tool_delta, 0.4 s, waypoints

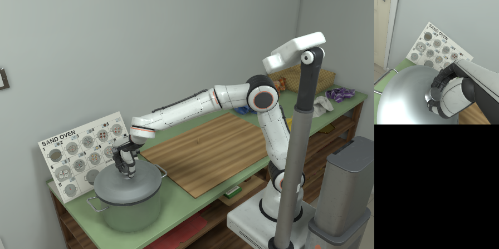R -265 880 1116, 0 100 0, -62 0 78, 34, tips 22 39 177, 34 94 178, 9 94 178, -14 61 79, -31 59 72. Base. Camera 1110, -1 51 86, 100 2 0

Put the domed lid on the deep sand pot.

R501500515500500500498t500500500m500500500r499500500l501500500 B500500500
